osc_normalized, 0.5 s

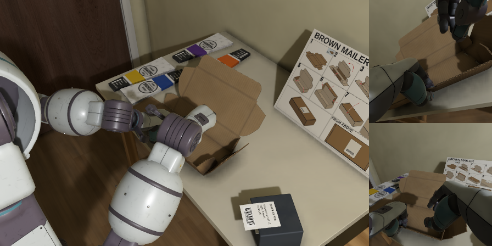R 520 -107 950, 7 50 -87, 99 5 11, 31, tips 22 32 153, 29 83 155, 6 84 154. L 507 19 822, 14 0 -99, -97 -18 -14, 0, tips 16 -43 151, 29 -60 153, 5 -64 153. Base. Camera 26 -799 1762, 42 61 -67, 79 -61 -7

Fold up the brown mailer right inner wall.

[-0.138, 0.069, -0.385, -0.120, -0.053, -0.019, 0.49, 0.000, 0.000, 0.000, 0.000, 0.000, 0.000, 0.000, 0.000, 0.000, 0.000, 0.000, 0.000, 0.000, 0.000, 0.000, 1.00, 0.000, 0.000, 0.000, 0.000, 0.000, 0.000, 0.000, 0.000, 0.000, 0.000, 0.000, 0.000]
